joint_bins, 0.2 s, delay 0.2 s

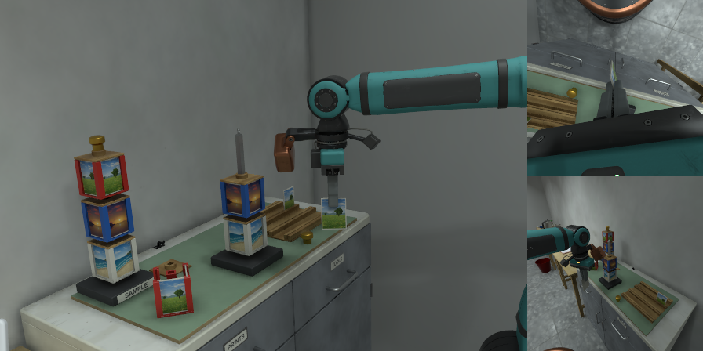R joints 6 -21 114 0 86 -13, 440 -38 175, 0 -1 -100, -13 99 -1, 1. Camera 311 1012 520, 25 -93 -26, -97 -24 -6

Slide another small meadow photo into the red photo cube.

117 146 114 128 126 172 1
